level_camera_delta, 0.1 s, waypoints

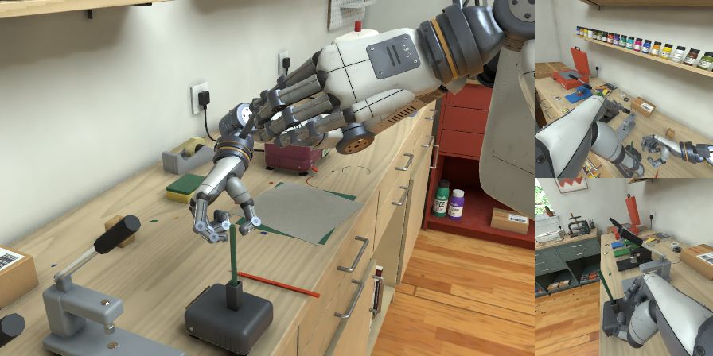R -47 377 620, 40 70 -59, -81 -2 -58, 10, tips 17 29 106, 18 65 108, 6 43 74, -10 41 66, -22 39 60. L 44 142 511, -44 66 61, 86 10 50, 96, tips 15 12 123, 21 -106 124, 4 -106 125, -13 -107 122, -28 -104 102. Camera 1407, 0 40 91, 100 0 0

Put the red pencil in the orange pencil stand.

R535515521525484523499t500500500i500500499m500500500l500500500
